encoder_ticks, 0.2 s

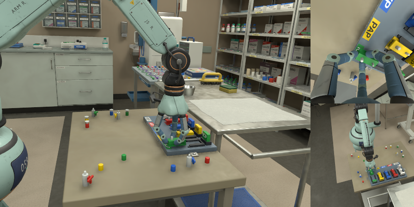R joints 5 37 95 1 40 -6, 522 -49 39, 1 0 -100, 100 0 1, 23, tips 0 -20 146, 16 9 146, -17 10 146. Torso joints 291. Base. Camera 262 -757 374, 26 92 -28, 96 -26 4
2109,2464,3134,2064,2508,1976,23,0,-20,146,16,9,146,-17,10,146,291,0,0,2048

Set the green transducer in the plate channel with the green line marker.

2113,2470,3128,2077,2514,1973,8,0,-13,143,6,4,141,-7,4,141,291,0,0,2048
